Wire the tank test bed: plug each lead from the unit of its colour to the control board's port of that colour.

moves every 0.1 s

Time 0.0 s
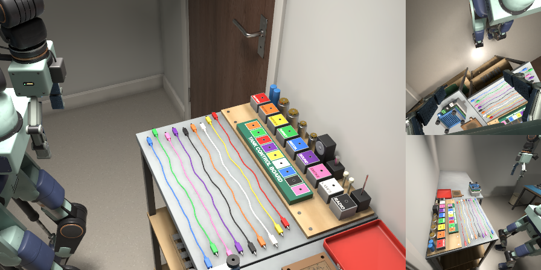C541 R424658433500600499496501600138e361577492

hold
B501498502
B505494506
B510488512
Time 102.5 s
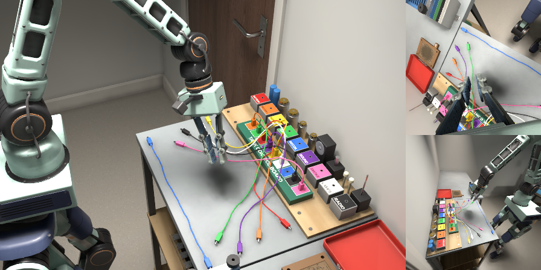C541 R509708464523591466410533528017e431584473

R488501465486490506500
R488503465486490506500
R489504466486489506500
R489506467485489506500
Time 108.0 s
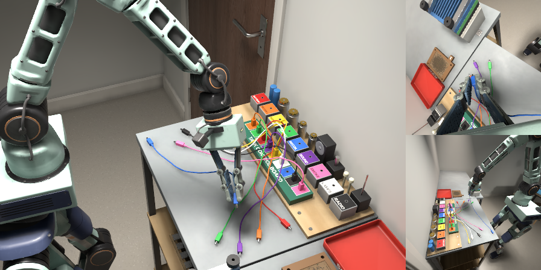C541 R520712441522590463409532525010e442588467

R515502523515511493500
R515503523515511494500
R515503522514511494500
R516504523514511494500
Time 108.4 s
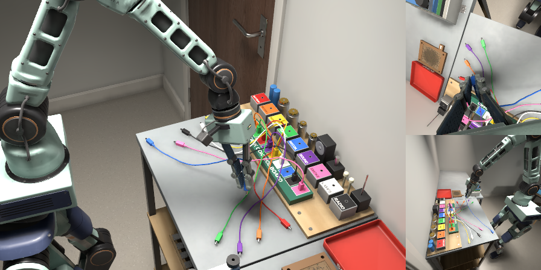C541 R527713451525594479418533547010e444588464

R516504522514510494500
R516504521514510493500
R516505521515511493500
R516506520515511494500
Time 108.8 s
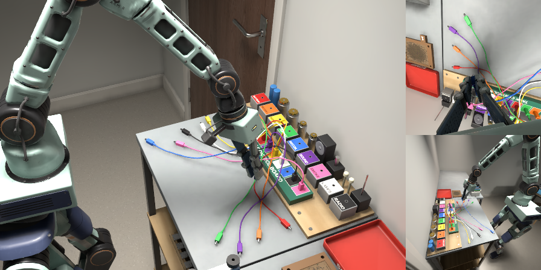C541 R534715461532594495430528566010e447590461

R518507519514511494500
R519508519514510494500
R520508518515510493500
R521509514515511493500
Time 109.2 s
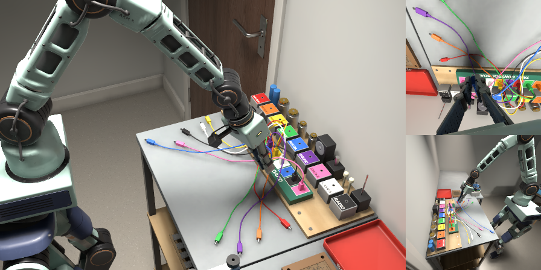C541 R542719469541591509445517582010e452593456

R522510511514511494500
R524512511514510494500
R526512513512508494500
R526511514510507495500
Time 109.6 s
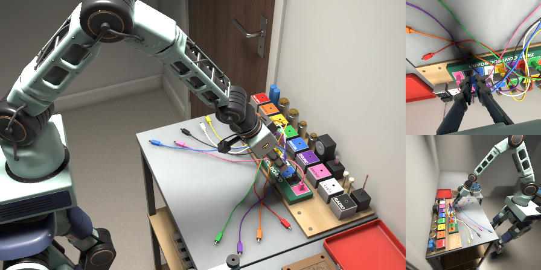C541 R552724475551584520459504591010e460600446

R521509514505504498500
R515505511
R509503508
R505502505
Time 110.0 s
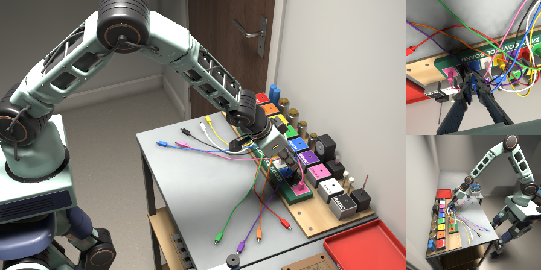C541 R559726479553582521462500593010e465605448

R503501503
hold
hold
hold
hold
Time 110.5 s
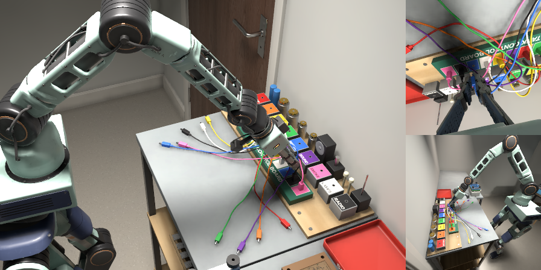C541 R560727480553582522462500592010e466605448

R497501501
R493501501
R491501501
R491501501
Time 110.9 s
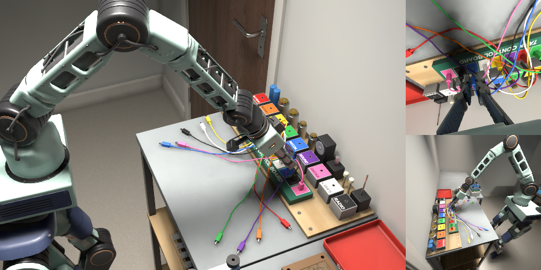C541 R557727480553582522462500592010e465604448

R492501501
R495501500
hold
R500500500
hold
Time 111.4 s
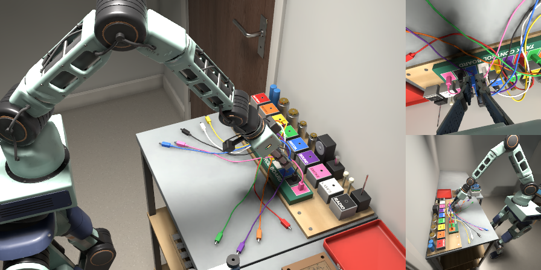C541 R555727481553582522462500592010e464603448

hold
R501497500
R503494500
R506491500
R508490500
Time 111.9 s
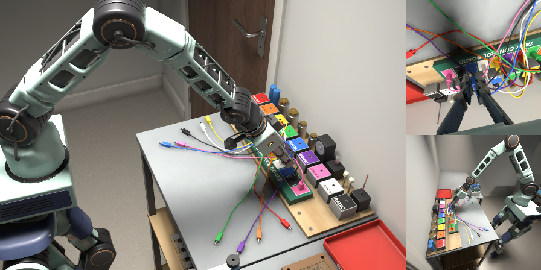C541 R557725481553582522462500592010e463603448

R509491500
R509492501
R508495501
R505497501
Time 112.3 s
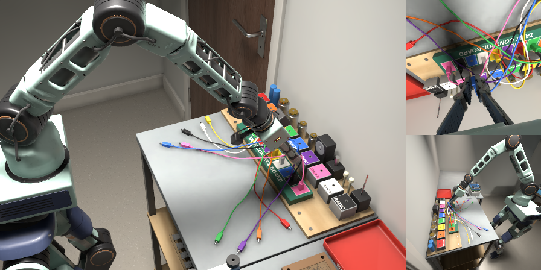C541 R560721481552582521462500592010e463602450

hold
R501499501
hold
hold
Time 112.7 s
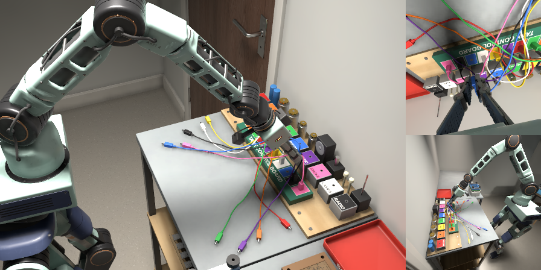C541 R561721481553582521462500592010e463602450

hold
R498497500
R495494500
R492489501
